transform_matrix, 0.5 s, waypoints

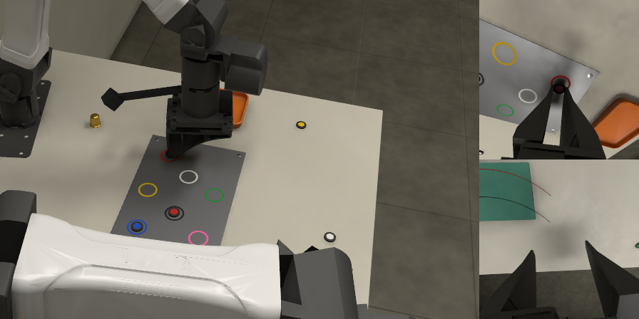R 399 -295 128, -4 6 -100, 2 100 6, 75. L 319 219 20, 3 0 -100, -1 100 0, 17. Camera 359 -603 804, 6 71 -70, 100 -1 8
right matrix: -0.999 0.016 -0.045 0.399 0.014 0.998 0.059 -0.295 0.045 0.058 -0.997 0.128; gripper: 0.075
left matrix: -1.000 -0.011 0.026 0.319 -0.011 1.000 0.001 0.219 -0.026 0.001 -1.000 0.020; gripper: 0.017

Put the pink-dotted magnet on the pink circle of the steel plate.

right matrix: -0.999 0.016 -0.045 0.399 0.013 0.998 0.059 -0.295 0.046 0.058 -0.997 0.128
left matrix: -0.998 0.034 0.047 0.346 0.033 0.999 -0.012 0.148 -0.047 -0.010 -0.999 0.055; gripper: 0.013
